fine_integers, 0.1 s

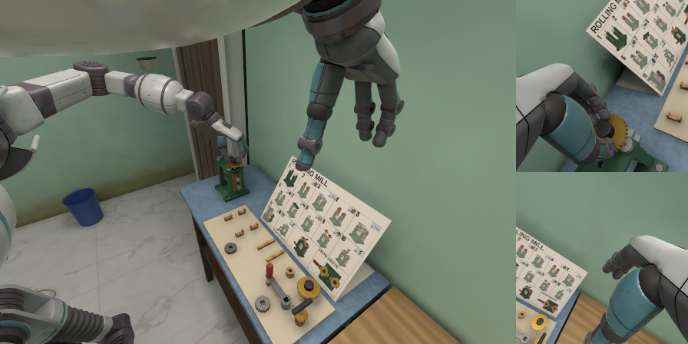R 578 -381 566, 0 0 -100, 100 0 0, 119, tips 21 -14 152, 30 130 154, 6 130 155. L 697 220 219, 1 -1 -100, -79 61 -2, 29, tips 22 -34 153, 34 -83 155, 9 -83 155. Camera 311 -566 721, 46 70 -56, 83 -55 -1
57800,-38071,56607,22181,22200,8,11900,2127,-1358,15191,2995,12958,15360,573,13025,15452,69655,22010,21857,-13872,28138,-287,2896,2226,-3400,15325,3353,-8325,15452,897,-8348,15451

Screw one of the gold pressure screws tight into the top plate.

57863,-38099,56596,22179,22197,6,11900,2124,-1353,15192,2996,12954,15362,572,13023,15453,69663,21913,21958,-17710,25777,-352,2965,2163,-3283,15277,3374,-8317,15499,898,-8342,15455
